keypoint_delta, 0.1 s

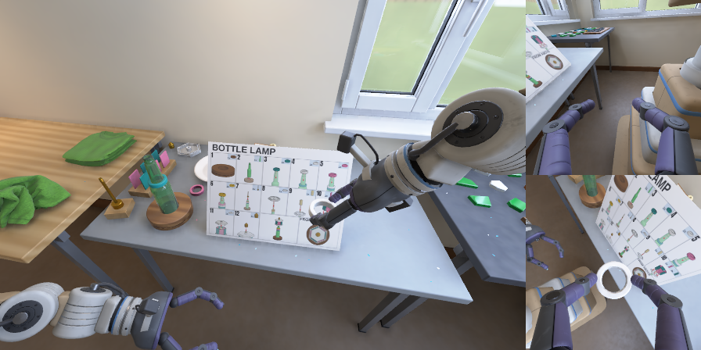R 117 293 251, -39 85 35, 67 0 74, 48, tips 0 -32 146, 0 33 146. L -101 508 126, 94 34 0, -1 0 -100, 55, tips 0 36 146, 0 -36 147. Base. Head 10 40. Camera 585, 0 64 76, 100 0 0

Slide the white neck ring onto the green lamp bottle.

R498497500509500510488500488t500514496i500479495 L500500500500500504500500495t500500500i500500500 B500500500
